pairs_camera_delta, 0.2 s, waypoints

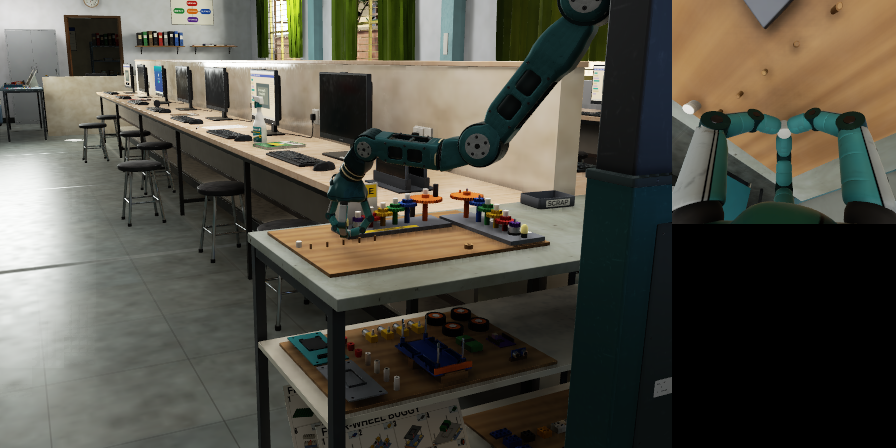R 28 31 1660, 0 97 24, 72 17 -67, 10, tips 0 -13 135, 12 7 136, -11 7 135. Base. Camera 1241, 0 -97 -24

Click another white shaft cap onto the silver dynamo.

position x=+52 y=-11 z=+11 rotation rx=-0.1 ry=+7.9 rz=+1.6 grip=-10 thumb thumb_x=+0 thumb_y=+9 thumb_z=-6 index index_x=-13 index_y=-8 index_z=-11 middle middle_x=+13 middle_y=-8 middle_z=-11 | base forward=+0 left=+0 turn_left=+0.0
